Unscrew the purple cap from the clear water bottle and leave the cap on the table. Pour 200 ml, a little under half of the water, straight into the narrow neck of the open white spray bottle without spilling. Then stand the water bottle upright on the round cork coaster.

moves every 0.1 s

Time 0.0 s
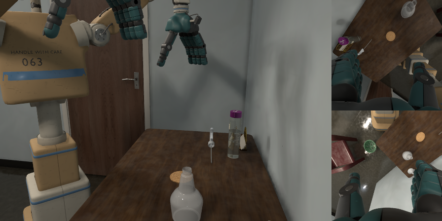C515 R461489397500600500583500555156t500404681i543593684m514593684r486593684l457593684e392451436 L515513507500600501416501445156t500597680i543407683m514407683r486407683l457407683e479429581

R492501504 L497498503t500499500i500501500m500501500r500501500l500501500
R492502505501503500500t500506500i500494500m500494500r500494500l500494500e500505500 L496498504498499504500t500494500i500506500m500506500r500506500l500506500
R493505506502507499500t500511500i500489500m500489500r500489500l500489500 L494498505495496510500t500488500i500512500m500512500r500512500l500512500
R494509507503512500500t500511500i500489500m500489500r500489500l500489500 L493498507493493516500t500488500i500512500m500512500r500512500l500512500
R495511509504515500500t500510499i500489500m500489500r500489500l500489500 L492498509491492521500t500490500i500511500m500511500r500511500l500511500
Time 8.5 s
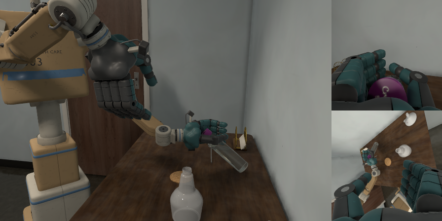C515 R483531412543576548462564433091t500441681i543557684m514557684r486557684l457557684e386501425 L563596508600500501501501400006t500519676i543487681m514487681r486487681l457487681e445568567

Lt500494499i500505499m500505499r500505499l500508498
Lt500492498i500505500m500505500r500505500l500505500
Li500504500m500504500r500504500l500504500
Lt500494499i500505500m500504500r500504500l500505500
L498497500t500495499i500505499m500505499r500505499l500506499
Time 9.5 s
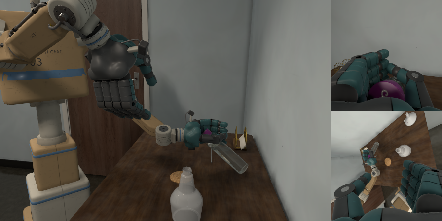C515 R483531412543576548462564433091t500441681i543557684m514557684r486557684l457557684e386501425 L564595509600500502502501400000t500511675i543496681m514496681r486496681l457496681e445568567

L507488498l500506498
L511485497t500493498i500505499m500505499r500505499
L514483496500502500500l500505499
L515481494500503500500t500497500i500503500m500503500r500503500l500503500
L516482493499504500500t500501501i500501500m500501500r500501500l500501500
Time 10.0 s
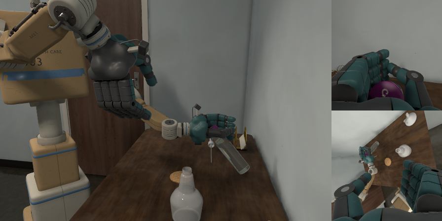C515 R483531412543576548462564433091t500441681i543557684m514557684r486557684l457557684e386501425 L571587506600500498498500400000t500512676i543496682m514496682r486496682l457496682e451565567

L517483493500504500500i500502500m500502500r500502500l500502500
L518485493500504500500
L518485492500504500500t500498500r500503499
L519487492500505500500t500496499i500501499m500501499r500501499l500501499
L519488493500504500500t500493498i500502498m500502498r500502498l500502498
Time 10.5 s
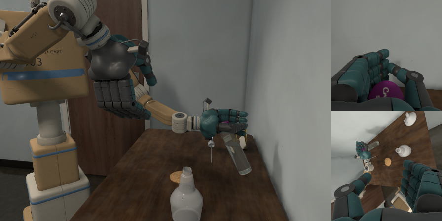C515 R483531412543576548462564433091t500441681i543557684m514557684r486557684l457557684e386501425 L582580501600500490490501401000t500513677i543496683m514496683r486496683l457496683e460561567

L520489493500504500500t500491497i500503498m500503498r500503498l500503498
L520491492500504500500t500490496i500504497m500504497r500504497l500504497
L520493492500505500500t500489495i500505497m500505497r500505497l500505497
L520495492500505500500t500491496i500505498l500505498
L521498492500504500500t500497499i500503499m500502499r500502499l500503499
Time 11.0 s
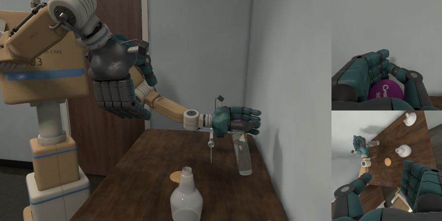C515 R483531412543576548462564433091t500441681i543557684m514557684r486557684l457557684e386501425 L595578496598500482482500402000t500510676i543496682m514496682r486496682l457496682e469556563

L520500491500504500500t500502501i500501500m500499500r500499500l500501500
L517502493500504500500t500507503i500498501m500497501r500497501l500498501
L514503495t500507503
L510502497500501500500i500501501m500500501r500500501l500501501
L506500498t500502501i500503500m500502500r500502500l500503500
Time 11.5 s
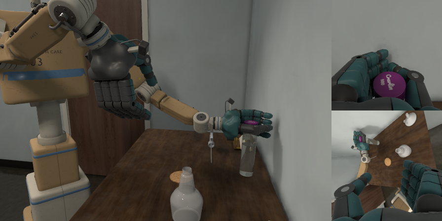C515 R484531412543576548462564433091t500441681i543557684m514557684r486557684l457557684e386501425 L604581492597499477477501403000t500517679i543494683m514494683r486494683l457494683e475552554

L502499499t500493497i500506498m500505498r500505498l500506498
Lt500486493i500506497m500505497r500505497l500506497
Lt500484493i500508497m500508497r500508497l500508497
Lt500490495i500502498m500502498r500502498l500502498
Lt500496499i500500499m500499500r500499500l500500499
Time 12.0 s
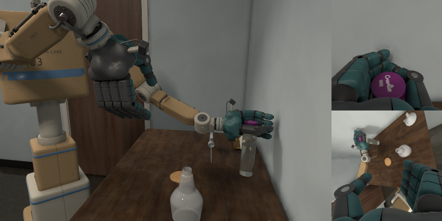C515 R483531412543576548462564433091t500441681i543557684m514557684r486557684l457557684e386501425 L605581492597500477477501403000t500513677i543497682m514497682r486497682l457497682e476552553

Lt500502501i500497501m500496501r500496501l500497501
Lt500505502i500497501m500496501r500496501l500497501
L497495501
hold
L497495501t500497499i500502500m500501500r500501500l500502500
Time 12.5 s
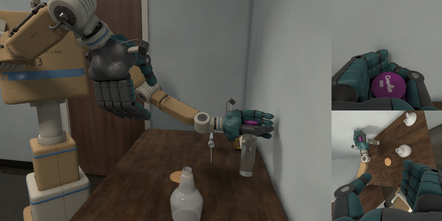C515 R483531412543576548462564433091t500441681i543557684m514557684r486557684l457557684e386501425 L605581492597500477477501403000t500517679i543494683m514494683r486494683l457494683e476552553

Lt500489495i500505498m500505498r500505498l500505498
Lt500483493i500507497m500507497r500507497l500507497
Lt500514502i500506497m500506497r500506497l500506497
Lt500517504
Lt500518505
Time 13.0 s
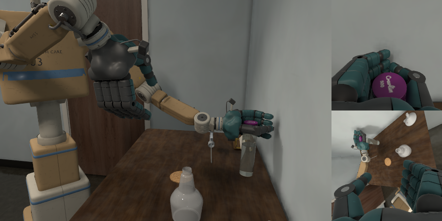C515 R483531412543576548462564433091t500441681i543557684m514557684r486557684l457557684e386501425 L605581492597500477477501403000t500522679i543500680m514500680r486500680l457500680e476552553

Lt500517503
Lt500515501
Lt500513500
Lt500513499
Lt500513499
